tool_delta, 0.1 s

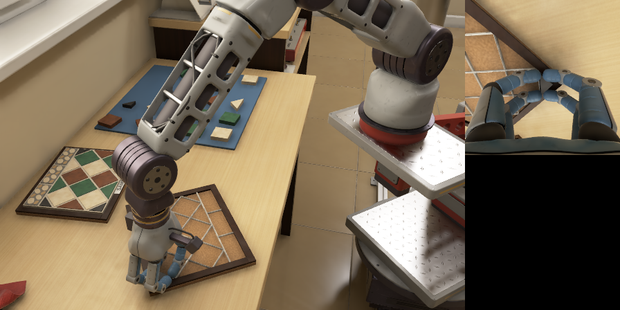R -132 657 530, 0 100 0, -44 0 -90, 2, tips 18 -9 130, 18 9 131, -18 9 130, -18 -9 130. Base. Camera 670, 0 59 81, 100 0 0

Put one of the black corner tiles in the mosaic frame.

R500500501500500500498t500501500i500495497m500496497r500502500 B500500500
